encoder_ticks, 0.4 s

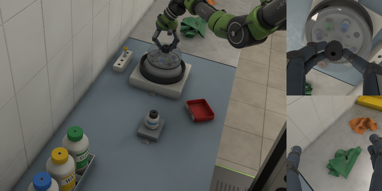R joints 58 -3 113 56 -70 57, 453 -606 360, 60 -60 -54, -72 -69 -4, 126, tips 0 -75 146, 12 74 147, -12 74 147. L joints -43 28 61 -31 -74 -112, 523 -141 179, -11 -4 -99, 93 34 -12, 26, tips 0 22 145, 12 -20 146, -12 -21 146. Torso joints 830. Base. Camera 295 1102 973, 18 -74 -65, -94 -32 11
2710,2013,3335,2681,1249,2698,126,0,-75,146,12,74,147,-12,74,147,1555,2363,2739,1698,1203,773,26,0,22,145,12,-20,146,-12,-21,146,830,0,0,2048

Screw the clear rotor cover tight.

2710,2013,3336,2682,1248,2697,126,0,-75,146,12,74,147,-12,74,147,1589,2312,2821,1956,1387,167,11,0,-2,134,12,-2,139,-12,-3,140,830,0,0,2048
